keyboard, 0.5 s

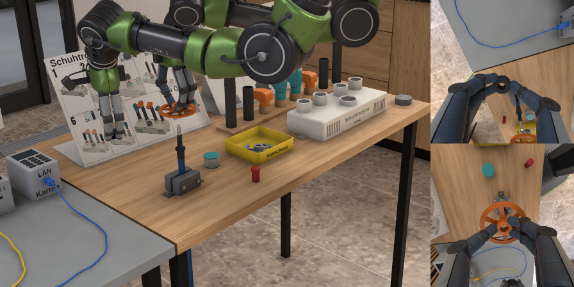R -110 471 1299, 3 100 -3, 69 -5 -72, 16, tips 0 -16 144, 12 17 146, -12 18 146. L -236 478 1165, 3 100 -8, -36 9 93, 18, tips 0 19 144, 12 -16 146, -12 -16 146. Base. Camera 685, -2 41 91, 100 5 0

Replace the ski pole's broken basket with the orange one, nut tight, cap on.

R> d1 f9 s3 x14 L> x15
